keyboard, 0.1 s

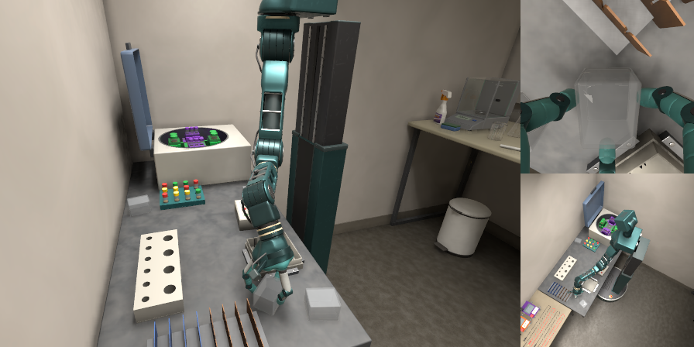R 41 568 530, 0 100 0, -53 0 85, 65, tips 0 -40 152, 36 21 152, -35 20 152. Base. Camera 610, 1 42 91, 100 -3 0

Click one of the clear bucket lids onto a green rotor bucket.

> x17 thumb 0 2 -1 index -3 -1 -1 middle 3 -2 -1
